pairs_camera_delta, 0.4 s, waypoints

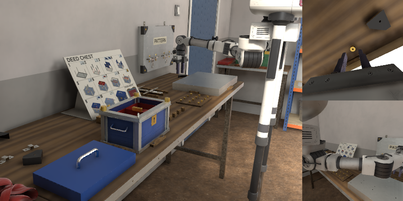R 207 -206 2061, -1 96 29, 75 -18 64, 36. Base. Camera 445, 2 -96 -28

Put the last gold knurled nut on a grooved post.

position x=+0 y=+50 z=+11 rotation rx=-0.2 ry=-0.2 rz=+0.7 | base forward=+0 left=+0 turn_left=+0.0
